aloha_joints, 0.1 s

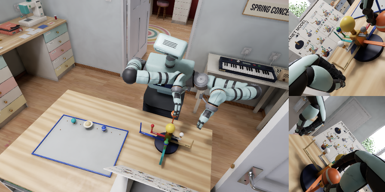R joints 127 23 -73 117 105 -132 156, 428 110 151, 35 1 -94, 93 14 35, 32, tips 13 16 104, 20 61 106, 5 62 105. L joints 70 98 -30 131 112 -83 66, 469 256 132, 0 0 -100, -95 30 0, 0, tips 13 -35 104, 20 -42 105, 5 -41 105. Torso joints 133. Base. Camera 1153 86 888, -72 -17 -67, -28 96 7
[1.222, 1.717, -0.521, 2.289, 1.962, -1.443, 1.148, 0.00, 0.013, -0.035, 0.104, 0.020, -0.042, 0.105, 0.005, -0.041, 0.105, 2.218, 0.408, -1.283, 2.035, 1.833, -2.310, 2.723, 0.40, 0.013, 0.016, 0.104, 0.020, 0.061, 0.106, 0.005, 0.062, 0.105, 0.133, 0.000, 0.000, 0.000]

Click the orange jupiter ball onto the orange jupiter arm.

[1.221, 1.717, -0.521, 2.288, 1.962, -1.444, 1.148, 0.00, 0.013, -0.038, 0.103, 0.019, -0.040, 0.104, 0.005, -0.039, 0.104, 2.214, 0.408, -1.287, 2.038, 1.826, -2.308, 2.726, 0.22, 0.013, 0.030, 0.101, 0.019, 0.055, 0.104, 0.005, 0.056, 0.103, 0.133, 0.000, 0.000, 0.000]
